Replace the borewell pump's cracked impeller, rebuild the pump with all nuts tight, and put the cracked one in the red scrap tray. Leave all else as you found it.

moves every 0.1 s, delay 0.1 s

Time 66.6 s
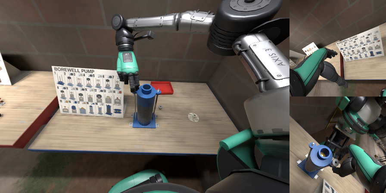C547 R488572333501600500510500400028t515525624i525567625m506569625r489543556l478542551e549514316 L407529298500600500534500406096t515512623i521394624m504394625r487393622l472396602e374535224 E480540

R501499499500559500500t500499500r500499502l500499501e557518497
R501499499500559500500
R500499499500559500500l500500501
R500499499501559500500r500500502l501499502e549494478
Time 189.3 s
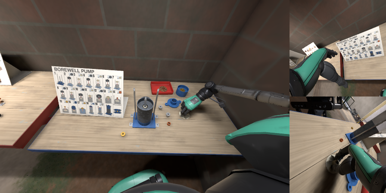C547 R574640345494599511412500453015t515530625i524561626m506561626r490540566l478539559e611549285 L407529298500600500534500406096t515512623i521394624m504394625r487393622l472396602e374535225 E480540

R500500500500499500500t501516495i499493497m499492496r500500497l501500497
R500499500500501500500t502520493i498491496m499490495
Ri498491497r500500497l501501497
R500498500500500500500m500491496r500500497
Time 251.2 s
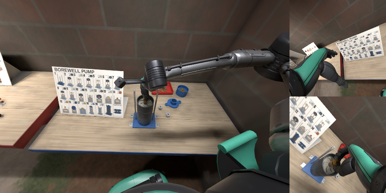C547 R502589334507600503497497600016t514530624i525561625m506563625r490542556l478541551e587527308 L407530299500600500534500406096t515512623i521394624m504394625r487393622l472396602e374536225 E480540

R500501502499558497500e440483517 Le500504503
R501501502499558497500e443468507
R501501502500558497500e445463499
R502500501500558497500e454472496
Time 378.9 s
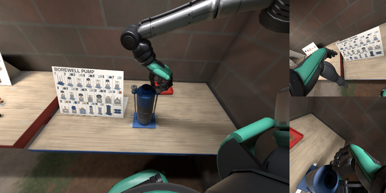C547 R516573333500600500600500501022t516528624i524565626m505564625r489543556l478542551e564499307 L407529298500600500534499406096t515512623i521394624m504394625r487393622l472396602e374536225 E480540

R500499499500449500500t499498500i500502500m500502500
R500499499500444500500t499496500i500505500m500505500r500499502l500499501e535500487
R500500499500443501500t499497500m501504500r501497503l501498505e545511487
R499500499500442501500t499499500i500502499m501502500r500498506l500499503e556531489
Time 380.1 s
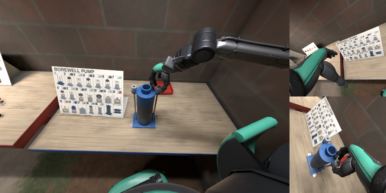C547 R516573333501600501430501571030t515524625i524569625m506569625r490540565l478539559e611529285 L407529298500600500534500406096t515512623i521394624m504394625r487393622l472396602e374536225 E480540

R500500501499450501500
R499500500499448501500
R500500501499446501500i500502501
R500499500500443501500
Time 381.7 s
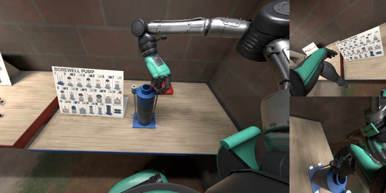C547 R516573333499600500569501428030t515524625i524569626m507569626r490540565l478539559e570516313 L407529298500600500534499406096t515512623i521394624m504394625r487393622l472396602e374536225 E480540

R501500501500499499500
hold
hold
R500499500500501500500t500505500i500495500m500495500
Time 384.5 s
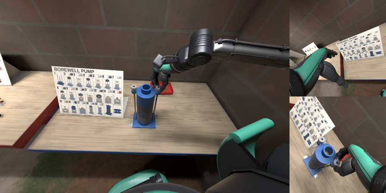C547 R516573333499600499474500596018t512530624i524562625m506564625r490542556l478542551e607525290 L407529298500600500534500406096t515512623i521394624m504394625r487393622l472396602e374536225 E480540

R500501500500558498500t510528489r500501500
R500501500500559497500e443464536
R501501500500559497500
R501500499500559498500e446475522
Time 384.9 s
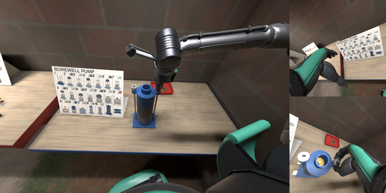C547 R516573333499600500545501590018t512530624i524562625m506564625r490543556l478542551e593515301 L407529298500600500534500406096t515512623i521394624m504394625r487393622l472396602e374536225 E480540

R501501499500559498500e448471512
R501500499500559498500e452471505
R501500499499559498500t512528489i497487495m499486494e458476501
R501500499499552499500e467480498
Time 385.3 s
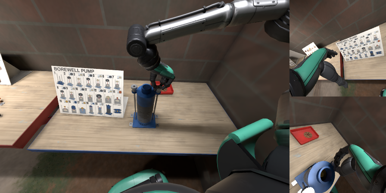C547 R516573333499600501596500527018t512530624i524563625m506565625r490543556l478542551e572503307 L407529298500600500534499406096t515512623i521394624m504394625r487393622l472396602e374536225 E480540

R501499499500531499500
R501500498500512500500
R501500498
hold
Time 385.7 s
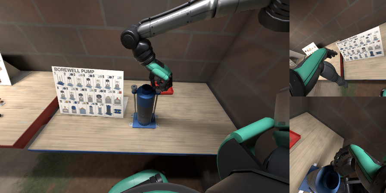C547 R516573333500600500599500489018t512530624i524563625m506565625r490543556l478542551e563498307 L407529298500600500534499406096t515512623i521394624m504394625r487393622l472396602e374536225 E480540

Rt509519494i498491497m500491496
R501499498500499500500t502504499i499498499m500498499
Rt500499500i500501500m500501500
R501499498500501500500t500499500i500501500m500501500e498497498
R500499499t501499500i500502500m500502500e497496498
R500499500500500500500t501499500i500502500m500503500e498498499
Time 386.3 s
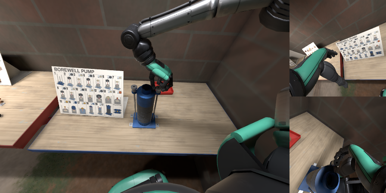C547 R516573333500600500599500489023t511527624i525565625m506566625r490543556l478542551e563498306 L407529298500600500534500406096t515512623i521394624m504394625r487393622l472396602e374536225 E480540

R500496500500498500500t501494500i499507500m500507500r500499502l500499501e500498499
R500486500t502489500i499511500m500511500r500500504l501498505e502495496
R503475501500493500500t502491500m500508500r500499504l500499503e507491492
R513468502500478500500t502495500r500497504l501499505e523490486
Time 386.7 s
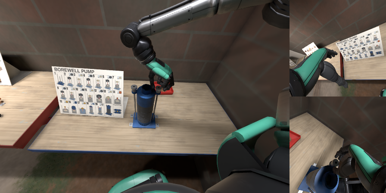C547 R516569333500600500600500490040t513519624i524574625m506575625r490542559l478540554e564495304 L407529298500600500534500406096t515512623i521394624m504394625r487393622l472396602e374536225 E480540

R523467504500462500500i500501500r500498504l501499504e541493480
R533468506500453500500r500498503e558501474
R538471507500449500500r500500502l500500502e570518472
R539475508500450500500r500500502e575543475
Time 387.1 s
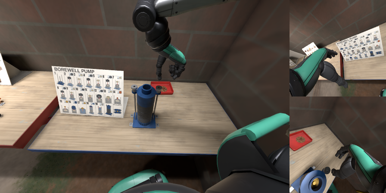C547 R524557335500600500594500535045t514516624i524577625m506577625r490540563l479539558e579494297 L407529298501600500534499406096t515512623i521394624m504394625r487393622l472396602e374536225 E480540

R537482508501454500500l500500501e567563479
R530492507501465500500e549559481
R521500505501476499500r500501501
R509502502500488499500
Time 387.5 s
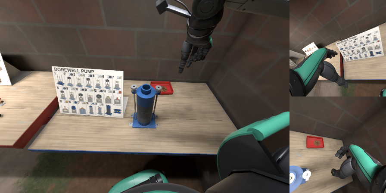C547 R540550338499600500551500586045t514516624i524577625m506577625r490540565l478539559e608518286 L407529298500600500534500406096t515512623i521394624m504394625r487393622l472396602e373536225 E480540

hold
hold
R500500500500500500500
hold
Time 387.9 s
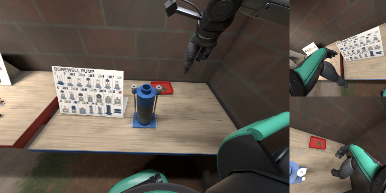C547 R542550338500600500545500589045t514516624i524577625m506577625r490540566l478539559e609520285 L407529298500600500534500406096t515512623i521394624m504394625r487393622l472396602e374536225 E480540

hold
hold
hold
hold
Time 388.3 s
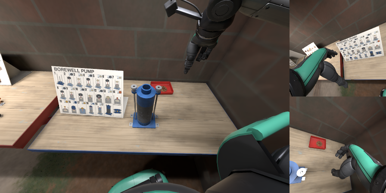C547 R542550338500600500544500590045t514516624i524577625m506577625r490541566l478539559e609520285 L407529298500600500534500406096t515512623i521394624m504394625r487393622l472396602e374536225 E480540

hold
hold
hold
hold
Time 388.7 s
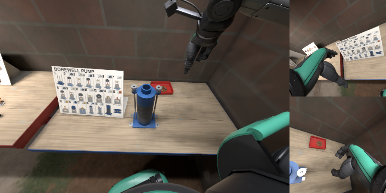C547 R542550338500600500545500590045t514516624i524577625m506577625r490541566l478539559e609520285 L407529298500600500534500406096t515512623i521394624m504394625r487393622l472396602e374536225 E480540

hold
hold
hold
hold
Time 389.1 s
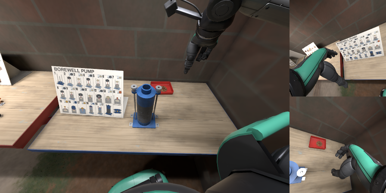C547 R542550338500600500545500590045t514516624i524577625m506577625r490541566l478539559e609520285 L407529298500600500534500406096t515512623i521394624m504394625r487393622l472396602e374536225 E480540

done
